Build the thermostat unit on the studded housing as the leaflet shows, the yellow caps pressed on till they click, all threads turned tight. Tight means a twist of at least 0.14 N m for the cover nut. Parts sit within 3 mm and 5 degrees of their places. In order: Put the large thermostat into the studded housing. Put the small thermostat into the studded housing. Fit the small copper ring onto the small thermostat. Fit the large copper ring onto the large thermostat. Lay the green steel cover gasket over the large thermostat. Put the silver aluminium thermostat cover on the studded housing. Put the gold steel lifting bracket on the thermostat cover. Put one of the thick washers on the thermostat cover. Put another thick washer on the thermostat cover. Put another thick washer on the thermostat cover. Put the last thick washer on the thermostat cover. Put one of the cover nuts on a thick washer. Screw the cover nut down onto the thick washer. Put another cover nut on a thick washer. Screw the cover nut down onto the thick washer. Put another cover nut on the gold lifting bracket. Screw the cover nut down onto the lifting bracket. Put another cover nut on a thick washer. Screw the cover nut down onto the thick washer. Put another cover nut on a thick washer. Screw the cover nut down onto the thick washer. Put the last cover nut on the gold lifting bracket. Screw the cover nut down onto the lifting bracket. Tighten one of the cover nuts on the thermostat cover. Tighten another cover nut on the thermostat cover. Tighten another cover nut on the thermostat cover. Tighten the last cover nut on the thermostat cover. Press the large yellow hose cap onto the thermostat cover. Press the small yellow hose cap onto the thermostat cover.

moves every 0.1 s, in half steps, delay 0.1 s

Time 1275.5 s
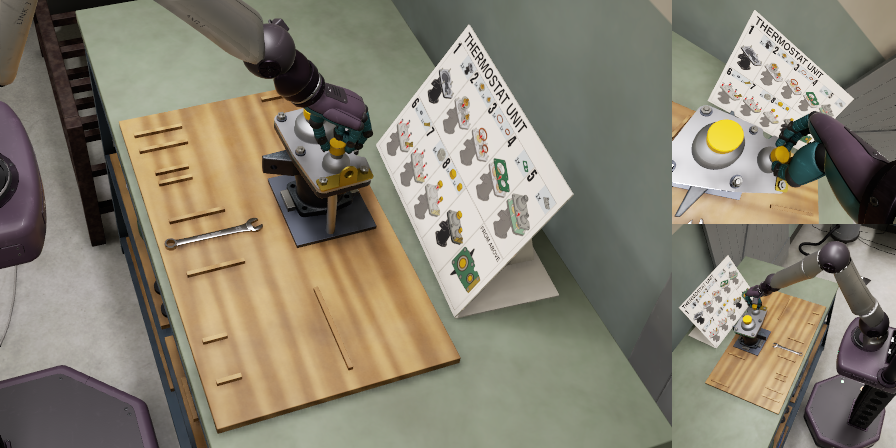C549 R514767526500600500598500518021t515528624i524564626m506564626r490543556l478542551e426653507

Rt500497500i500503500m500503500
Rt500495500i500505500m500505500
Rt500494500i500507500m500508500r500498504l501498502
Rt500497500i500505500m500505499l500499503
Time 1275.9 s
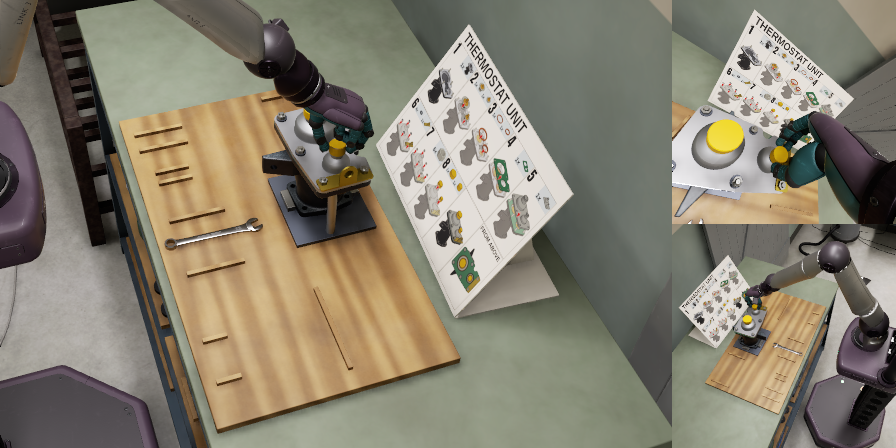C549 R514767526500600500598500518029t515524625i524567626m506568626r490543556l478542551e426653507

Rr500498507l501498506
Rr500500504
Rr500500502l500500502
Rr500500502l500500502
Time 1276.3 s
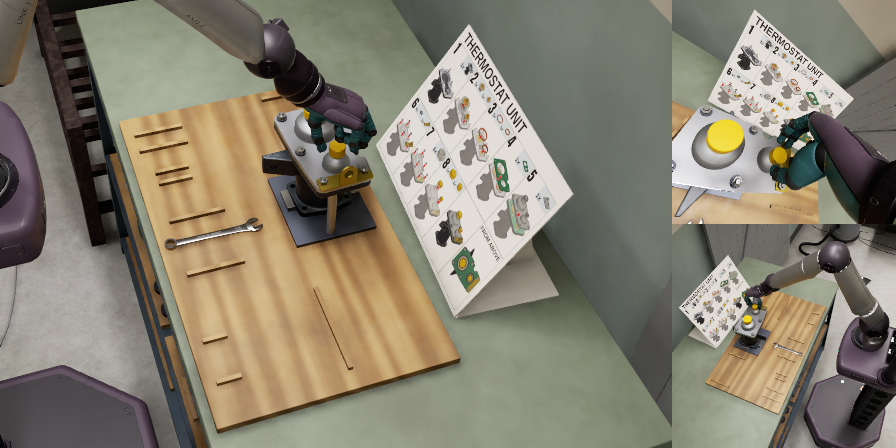C549 R514767526500600500598500518035t515522625i524571626m506572625r490541563l478540557e426653507

hold
Rr500500502l501499503
R498490496r500500502
R498482496
R496472496r500499501
R494472497
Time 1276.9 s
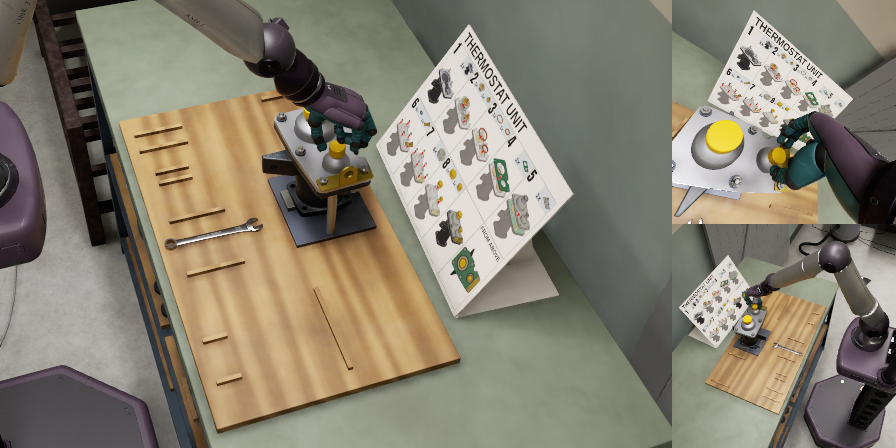C549 R514766526500600500598500518035t515522625i524571626m506572625r490541566l479539560e424652507

R494478497
hold
hold
Rt500506500i500494500m500495500
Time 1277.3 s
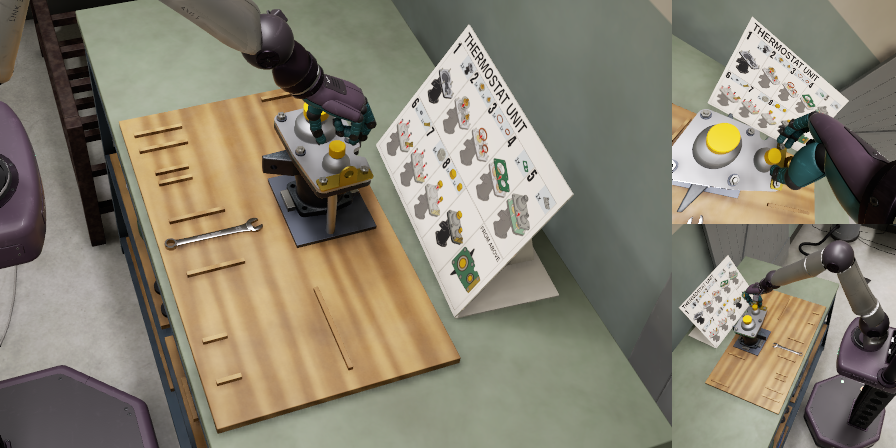C549 R514763526500600500598500518035t515522625i524571626m506572625r490540566l479539560e423651507

R499498499
R499496499t500506500i500494500m500495500
Rt500505500i500494500m500495500
Rt500505500i500494500m500495500
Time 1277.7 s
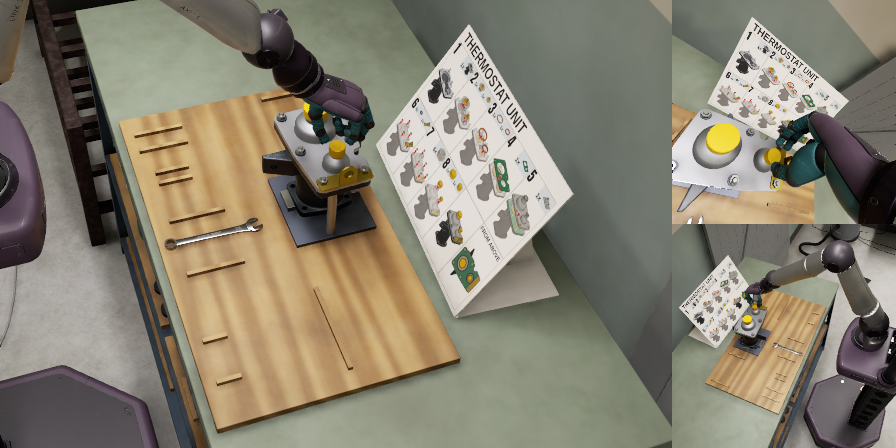C549 R514763526500600500598500518023t515528625i524565626m506566625r490540566l479539560e422651507

Rt500505500i500494500m500495500
Rt500505500i500494500m500495500
Rt500505500i500494500m500495500
Rt500505500i500494500m500495500
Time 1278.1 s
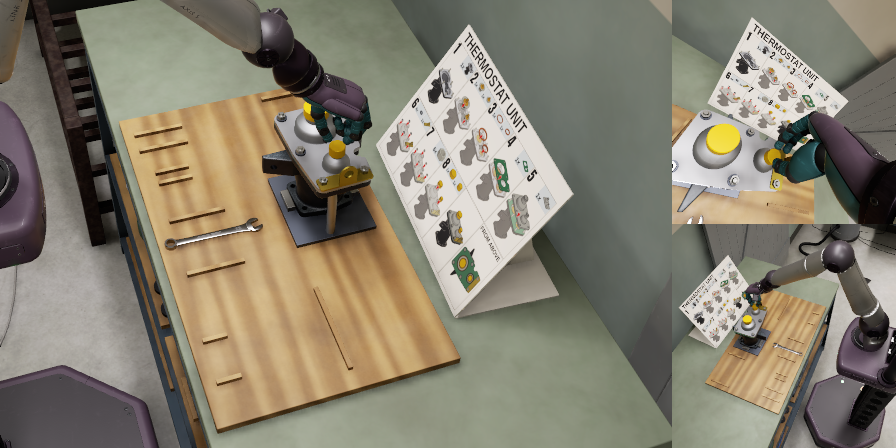C549 R514762526500600500598500518010t515534625i524558626m506560625r490540566l479539560e422651507

Rt500505500i499494500m500495500
Rt500505500m500495500
Rt500506500m500495500
Rt500503499i500497499m500499500
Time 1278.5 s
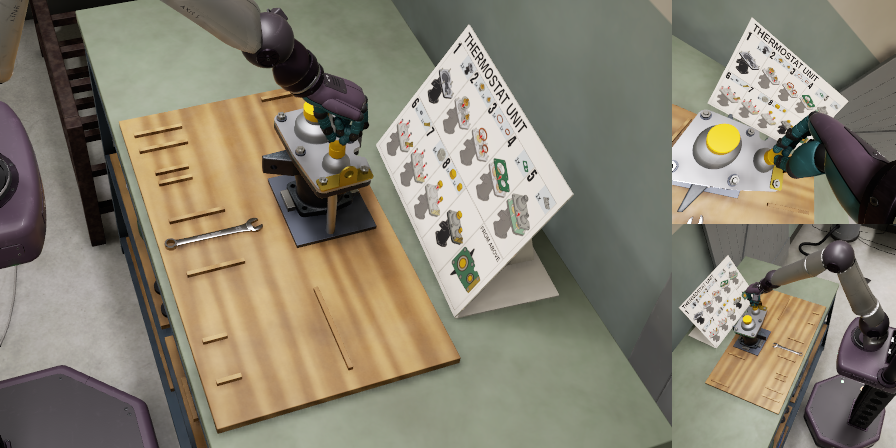C549 R514762526500600500598500518000t515539625i524552626m506555625r490540566l479539560e422651507

Rt500507497i499496498m500497498r500500498l500501498
Rt500508497i499495498m500497498r500500497l500500497
R499500499t500505498i499497499m500498499r500500497l501500497
Rt501504499i500498499r500500497l500500497
